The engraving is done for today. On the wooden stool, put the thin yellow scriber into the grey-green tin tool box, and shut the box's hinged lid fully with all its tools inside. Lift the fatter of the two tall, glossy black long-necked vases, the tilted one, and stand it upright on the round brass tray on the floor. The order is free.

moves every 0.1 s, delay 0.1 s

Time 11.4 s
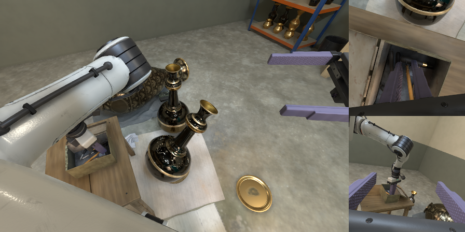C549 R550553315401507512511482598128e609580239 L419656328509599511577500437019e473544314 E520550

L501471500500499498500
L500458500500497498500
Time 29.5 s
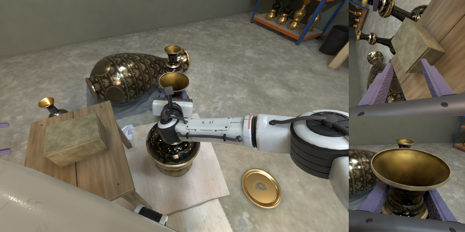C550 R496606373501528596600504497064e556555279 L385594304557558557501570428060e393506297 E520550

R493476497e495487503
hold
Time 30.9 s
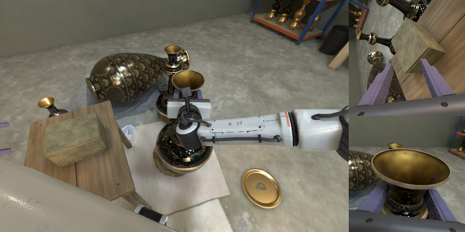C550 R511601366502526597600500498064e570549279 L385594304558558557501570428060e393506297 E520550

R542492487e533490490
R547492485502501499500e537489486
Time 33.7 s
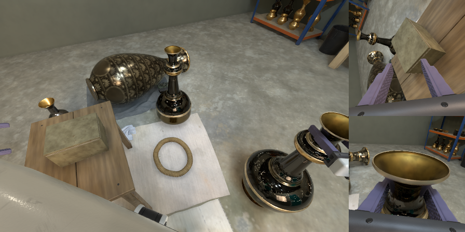C550 R626614329508522597600499492064e631547210 L384594304557558557500570428060e393507297 E520550

hold
hold
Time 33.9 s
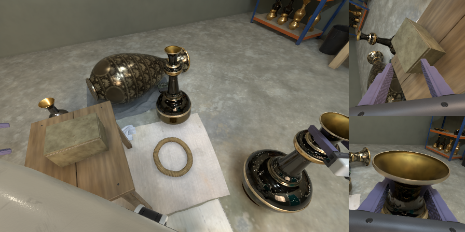C550 R626614330508522597600501492064e631547210 L384594304557558557500570428060e393506297 E520550

R502488501501500498500
R502486502
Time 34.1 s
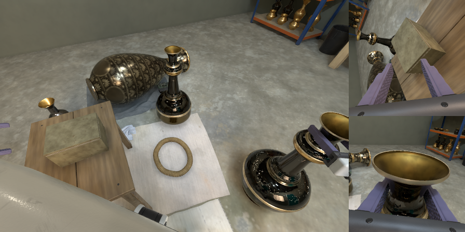C550 R626614330508522597600501492064e631547210 L384594304557558557500570428060e393506297 E520550

R503484503
R502484503
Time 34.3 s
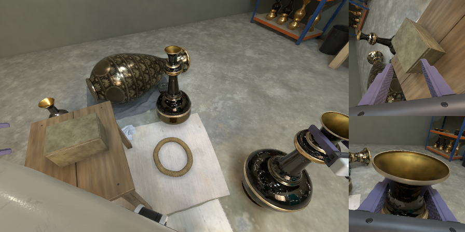C550 R626613330508522597600500492064e631547210 L384594304557558557500570428060e393506297 E520550

R501486502
hold
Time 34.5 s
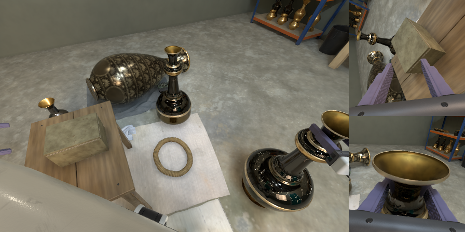C550 R626612330508521597600500492064e631547210 L384594304557558557500570428060e393507297 E520550

R501488501501500500500
hold
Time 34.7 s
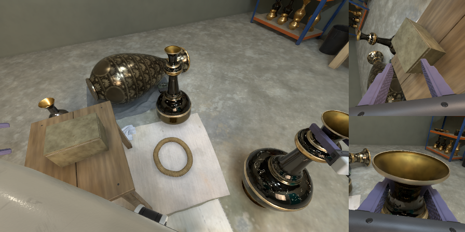C550 R626612330507521597600500492064e631547209 L384594304557558557500570428060e393506297 E520550

R502490502
R501496502
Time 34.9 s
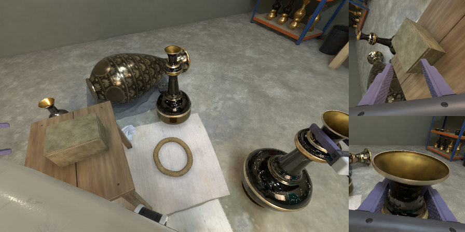C550 R626612330507522597600501493064e631547209 L384594304557558557500570429060e393506297 E520550

R500503502
R500507502
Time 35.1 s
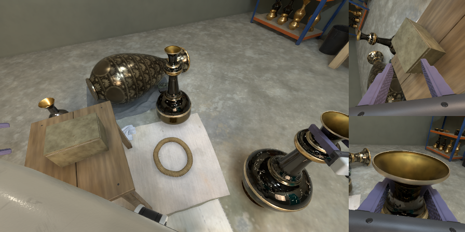C550 R626614330507521597600500492064e631547210 L384594304557558557500570429060e393507297 E520550

R500505502
R500501501
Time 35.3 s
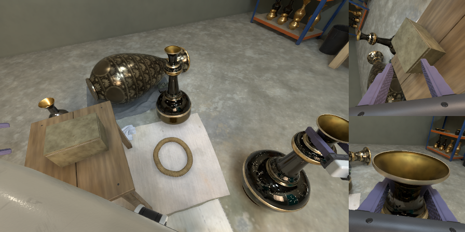C550 R626618330507521597600500493064e630549212 L384594304557558557500570428060e393506297 E520550

R501499501
R502499501
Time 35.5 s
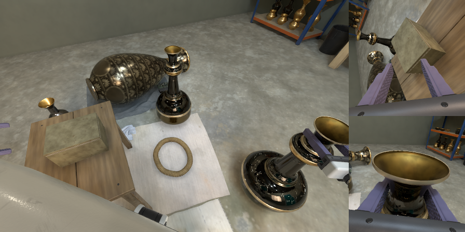C550 R626621330507521597600501493064e630551214 L384594304557558557500570428060e393507297 E520550

R501503502502500499540
R502499502502500499540
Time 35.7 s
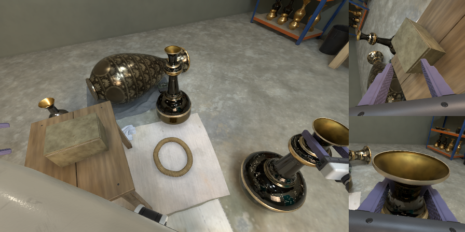C550 R626623330507521598600501493064e629552215 L384594304557558557500570429060e393507297 E520550

R501499500499500499540
R500499499499500500540
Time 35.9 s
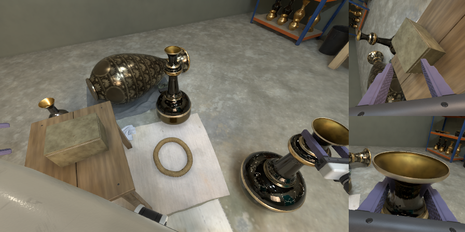C550 R626623331507519598600501493064e629553216 L385594304557558558501570429060e393507297 E520550

R499501499499500500540
R499507497498500500539
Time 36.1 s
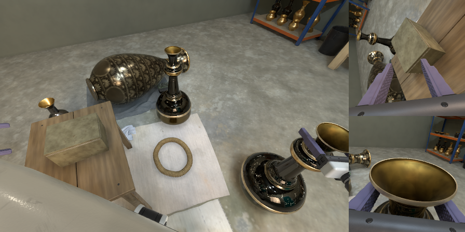C549 R627621332507518598600501493100e630553216 L385595304557558558501570429060e393507298 E520550

hold
hold
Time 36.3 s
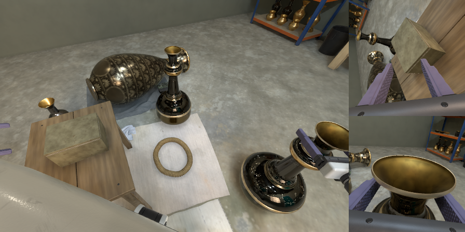C549 R627622331507519598600500493104e629553216 L385595304557558558501570429060e393507298 E520550

hold
hold
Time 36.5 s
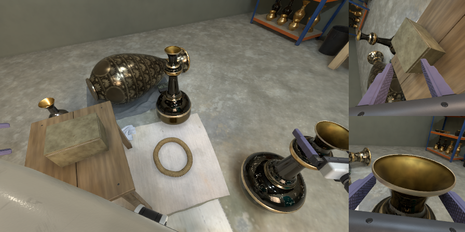C549 R627622331507519598600500493128e629553216 L385595304557558558501570429060e393507298 E520550

R500500498
R499498490
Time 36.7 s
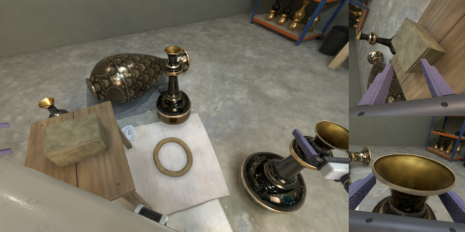C549 R627622331507519598600500493128e629553216 L385595304557558558501570429060e393507298 E520550

R498496479
R498494468
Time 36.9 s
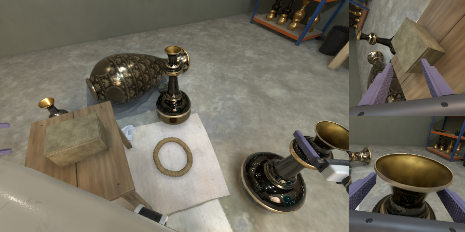C549 R626622328507520598600500493128e630552214 L385595304557558558501570429060e393507298 E520550

R497492462
R497489459500500500500
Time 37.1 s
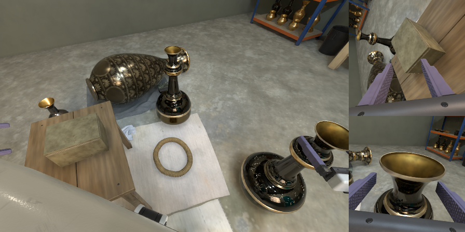C549 R626620320507520598600500493128e631551208 L385594304557558558501570429060e393507297 E520550

R496486459
R496483463
